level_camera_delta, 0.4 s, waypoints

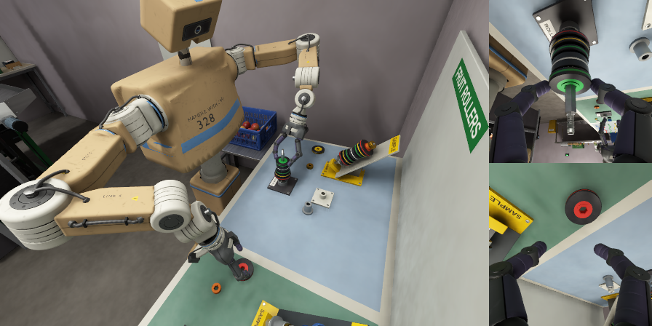R -73 599 292, 33 94 9, -26 0 97, 61, tips 0 -39 146, 0 38 147. L 89 567 668, -37 87 -33, 67 1 -74, 49, tips 0 33 146, 0 -33 147. Base. Camera 704, -7 65 76, 99 11 0

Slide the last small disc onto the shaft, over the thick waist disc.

R500500500500500500501t500500500i500500500 L505487504500500500507t500505500i500495500
